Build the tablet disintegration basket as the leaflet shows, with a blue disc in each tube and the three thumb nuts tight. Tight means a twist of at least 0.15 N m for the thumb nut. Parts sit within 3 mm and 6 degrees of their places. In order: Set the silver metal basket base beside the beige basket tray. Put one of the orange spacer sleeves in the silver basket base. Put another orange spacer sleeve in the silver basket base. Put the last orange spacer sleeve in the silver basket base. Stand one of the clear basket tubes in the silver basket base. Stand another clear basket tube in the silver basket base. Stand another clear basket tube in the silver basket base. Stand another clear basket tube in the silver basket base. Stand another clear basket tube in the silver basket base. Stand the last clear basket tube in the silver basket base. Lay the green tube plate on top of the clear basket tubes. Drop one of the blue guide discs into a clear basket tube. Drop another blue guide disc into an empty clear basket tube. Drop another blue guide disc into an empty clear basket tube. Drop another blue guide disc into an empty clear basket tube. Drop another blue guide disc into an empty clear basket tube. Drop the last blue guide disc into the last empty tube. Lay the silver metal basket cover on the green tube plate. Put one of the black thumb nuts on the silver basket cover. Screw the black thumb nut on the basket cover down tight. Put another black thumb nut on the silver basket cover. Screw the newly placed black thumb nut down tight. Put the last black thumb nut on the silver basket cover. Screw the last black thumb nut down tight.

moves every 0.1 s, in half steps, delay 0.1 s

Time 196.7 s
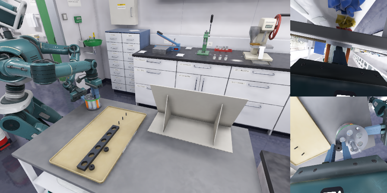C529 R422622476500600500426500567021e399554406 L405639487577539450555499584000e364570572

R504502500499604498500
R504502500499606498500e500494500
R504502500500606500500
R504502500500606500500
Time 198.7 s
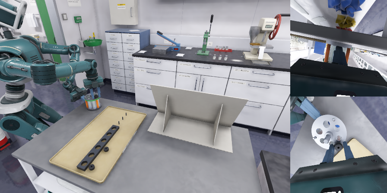C529 R422622476500600499581500558029e399554406 L405639487577539450555499584000e364570572

R502502499500394500500
R503502501501394502500
R502502499501394502500
R502502499500396500500e499498498
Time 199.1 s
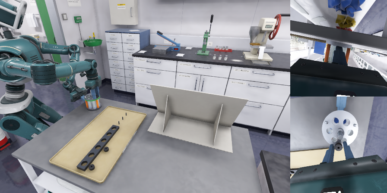C529 R422622476500600500517500599029e399554406 L405639487577539450555499584000e364570572

R502502499500396500500
R501502502500394500500
R501502502500394500500e500498500
R502502499500394500500
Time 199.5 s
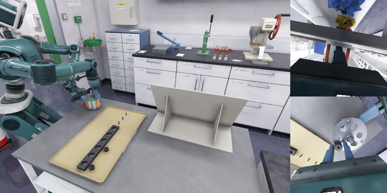C529 R422622476500600500443500582029e399554406 L405639487577539450555499584000e364570572

R502502499500394500500
R502502499500396500500
R503502501501396502500e500498500
R503502501501394502500
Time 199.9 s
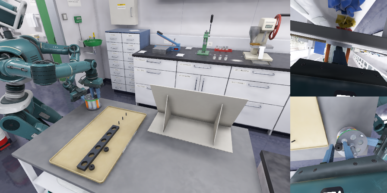C529 R422622476500600500400500509029e399554406 L405639487577539450555499584000e364570572

R502502499500394500500
R502502499500394500500
R502502499500394500500e500494500
R503502501500396500500
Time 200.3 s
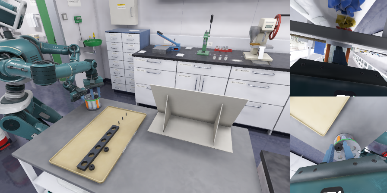C529 R422622476500600500423500436029e398554406 L405639487577539450555499584000e364570572

R503500501500396500500
R502502499498394501500
R502502499500394500500
R502502499500394500500
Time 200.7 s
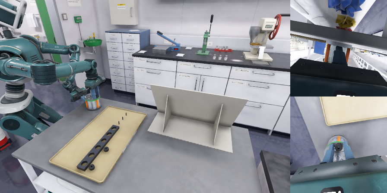C529 R422622476500600499481500402029e399554406 L405639487577539450555499584000e364570572

R502502499500396500500e500496500
R503502501500396500500
R503500501500394500500
R502502499498400501500
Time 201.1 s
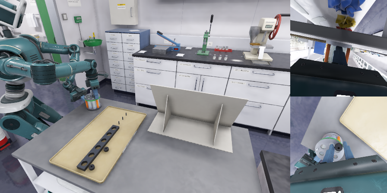C529 R422622476501600500563500422029e399554406 L405639487577539450555499584000e364570572

R502502499498438501500
R503502501501478502500
hold
R502502499500500500500
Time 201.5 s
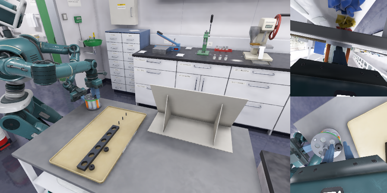C529 R422622476500600500582500443029e399554406 L405639487577539450555499584000e364570572

hold
R502502499500504500485
R502502499500516500500
R502502499500534500500
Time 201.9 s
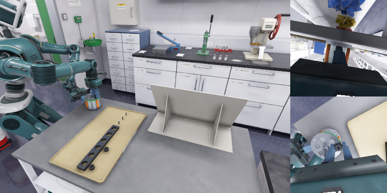C529 R422622476500600500579500439021e399554406 L405639487577539450555499584000e364570572

R502502499500564500500
R502502499500590500500
R502502499500602500492
R502502499500606500500e500498500
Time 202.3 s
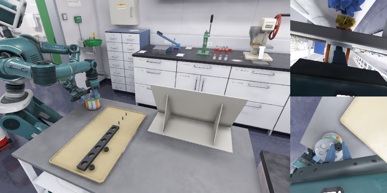C529 R422622476501600500532500405021e398555406 L405639487577539450555499584000e364570572

R502502499500606500500
R502502499501604502500
R503502501501604502500
R503502501500606500500e501496502 Le501504497
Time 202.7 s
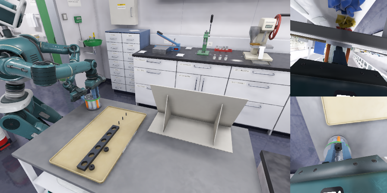C529 R422622476500600500465500406021e398555406 L405639487577539450555499584000e363570572

R503502501500606500500
R502502499500606500500
R502502499500606500500
R503502501500606500500
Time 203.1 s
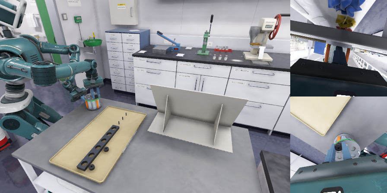C529 R422622476500600500406500467021e398555406 L405639487577539450555499584000e364570572

R503502501500606500500e500498500
R503502501500604500500
R503502501500604500500
R503502501500606500500
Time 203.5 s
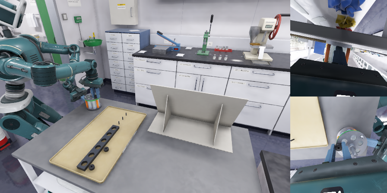C529 R422622476500600500406500534021e398555406 L405639487577539450555499584000e363570572

R503502501500606500500e499496503
R503502501500606500500
R503502501500606500500
R503502501500604500500
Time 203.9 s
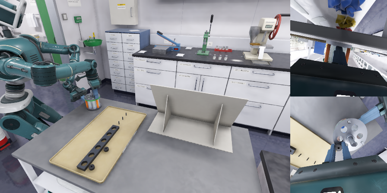C529 R422622476500600500466500594021e398556406 L405639487577539450555499584000e363570572

R503502501500604500500
R503502501500606500500e500498500
R503502501500606500500
R503502501500606500500
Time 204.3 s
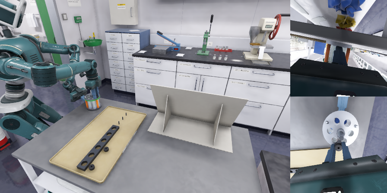C529 R422622476500600500533500594021e398556406 L405639487577539450555499584000e363570572

R502502499500606500500
R502502499500604500500e502498499
R502502499500604500500
R502502499500598500500
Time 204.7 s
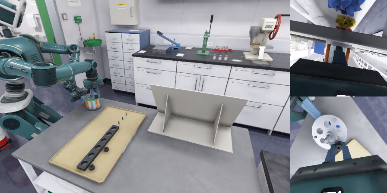C529 R422623476500600500589500545021e398556405 L405639487577539450555499584000e363570572

R502502499500564500500
hold
hold
hold
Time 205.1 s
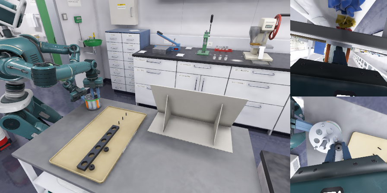C529 R422623476500600500600500508021e398556405 L405639487577539450555499584000e363570572

R502502499500484500515
R502502499500466500508
R502502499500436500500e503494501
R503502501500410500500
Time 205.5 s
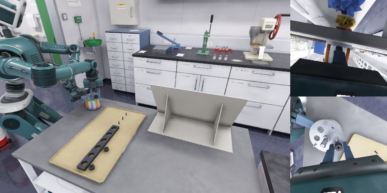C529 R422623476500600500594500534029e398556405 L405639487577539450555499584000e363570572

R503500501500396500500
R503502501500394500500
R502502499500394500500
R502502499500396500500e502496499
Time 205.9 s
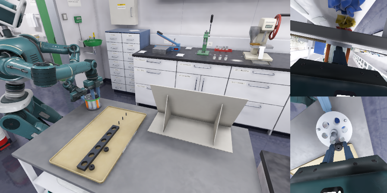C529 R422623476500600500553500585029e398556405 L405639487577539450555499584000e363570572

R502502499500396500500
R503502501500394500500
R503502501500394500500
R502500499500396500500e501494502 Le502504495
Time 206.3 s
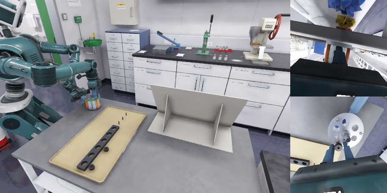C529 R422623476500600500468500595029e398556406 L405639487577539450555499584000e363570572

R502502499500396500500
R503502501500394500500
R503502501500394500500
R502502499498394501500
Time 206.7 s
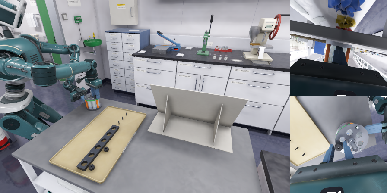C529 R422623476501600500411501546029e398556406 L405639487577539450555499584000e364570572

R502502499498394501500e500498500
R502502499501396502500
R502502499501396502500
R502502499500394500500e499496498
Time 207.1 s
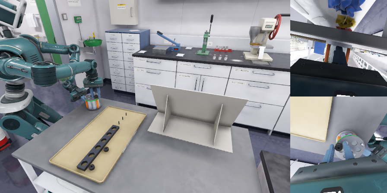C529 R422623476500600500405500470029e398556406 L405639487577539450555499584000e364570572

R503502501500394500500
R503500501500394500500
R502502499500396500500
R502502499500396500500
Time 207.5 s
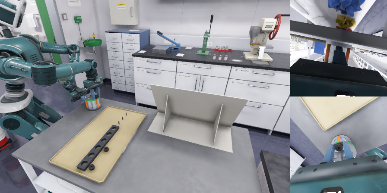C529 R422622476501600500445500416029e399555406 L405639487577539450555499584000e364570572

R502502499498394501500e501494502 Le501504497
R503502501498394501500
R503502501501396502500
R502502499501396502500
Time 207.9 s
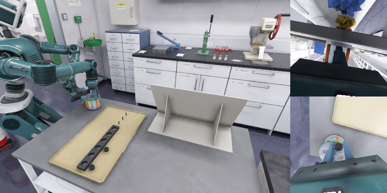C529 R422623476500600500529500404029e399555406 L405639487577539450555499584000e364570572

R502502499500394500500
R503500501500402500500e500496500
R503502501500438500500
R502502499500476500500
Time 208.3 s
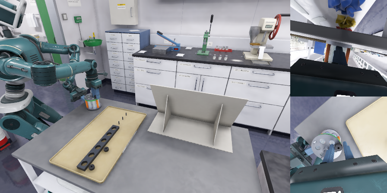C529 R422622476500600500581500441029e399555406 L405639487577539450555499584000e364570572

hold
hold
hold
R503502501500516500486
R504502503500536500500
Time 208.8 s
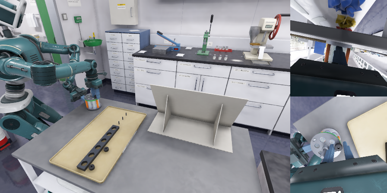C529 R422623476500600500581500442027e398555406 L405639487577539450555499584000e364570572

R504502503500564500500
R503502501500590500500e500498500
R503502501500604500500
R503502501500606500492
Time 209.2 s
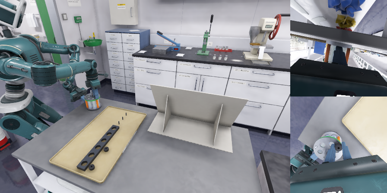C529 R422623476500600500541500409021e399555406 L405639487577539450555499584000e364570572

R503502501500606500500e500500500
R503502501500606500500
R503502501500606500500
R503502501500606500500e501498502 Le501504497
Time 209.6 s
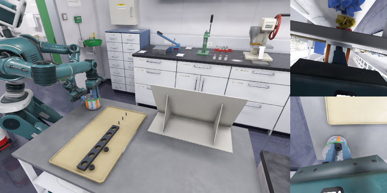C529 R422623476500600500465500406021e399555406 L405639487577539450555499584000e364570572

R503502501500604500500
R504502503500604500500
R504502503500606500500
R503502501500606500500
